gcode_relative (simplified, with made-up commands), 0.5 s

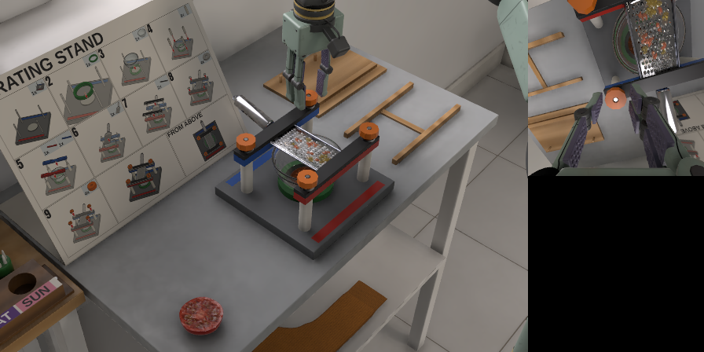R 614 192 146, 0 0 -100, 0 100 0, 39. Base. Camera -204 772 882, 63 -38 -68, -51 -86 0

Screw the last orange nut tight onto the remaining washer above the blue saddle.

G91 G1 X0.0 Y0.0 Z0.0 A0.0 B0.0 C38.9 S21.5
